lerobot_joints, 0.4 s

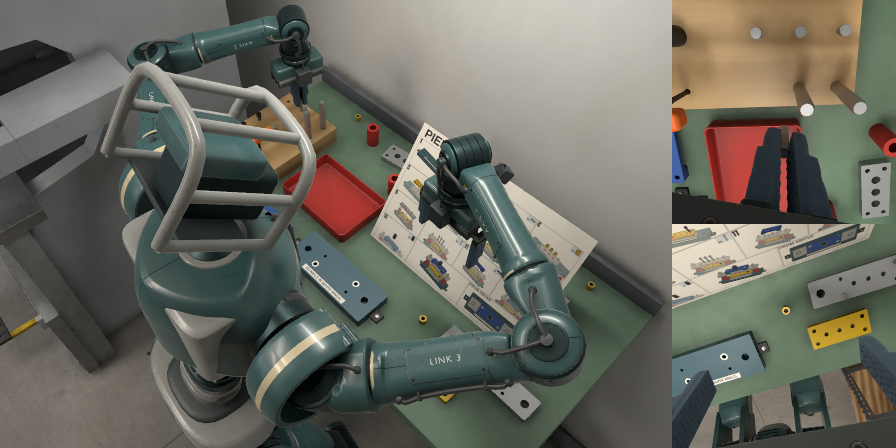R joints 114 39 -91 109 -68 97 -109, 395 -133 289, 0 0 -100, 0 -100 0, 110. L joints 97 72 -89 96 -88 97 -74, 448 415 196, 1 1 -100, 99 -15 1, 7. Torso joints 427. Base. Camera -116 -526 1160, 34 49 -80, 80 -59 -2
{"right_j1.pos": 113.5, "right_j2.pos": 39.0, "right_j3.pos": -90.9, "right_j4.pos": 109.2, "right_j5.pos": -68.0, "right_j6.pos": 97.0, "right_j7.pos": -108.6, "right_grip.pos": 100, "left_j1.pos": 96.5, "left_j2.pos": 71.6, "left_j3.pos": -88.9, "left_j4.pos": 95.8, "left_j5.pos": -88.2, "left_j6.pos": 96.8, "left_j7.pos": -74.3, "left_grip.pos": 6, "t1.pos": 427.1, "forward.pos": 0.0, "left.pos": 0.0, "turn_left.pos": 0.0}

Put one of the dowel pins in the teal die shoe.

{"right_j1.pos": 113.5, "right_j2.pos": 39.1, "right_j3.pos": -90.9, "right_j4.pos": 109.3, "right_j5.pos": -68.1, "right_j6.pos": 96.9, "right_j7.pos": -108.6, "right_grip.pos": 100, "left_j1.pos": 96.0, "left_j2.pos": 68.0, "left_j3.pos": -88.1, "left_j4.pos": 111.7, "left_j5.pos": -85.5, "left_j6.pos": 96.0, "left_j7.pos": -51.3, "left_grip.pos": 0, "t1.pos": 427.8, "forward.pos": 0.0, "left.pos": 0.0, "turn_left.pos": 0.0}
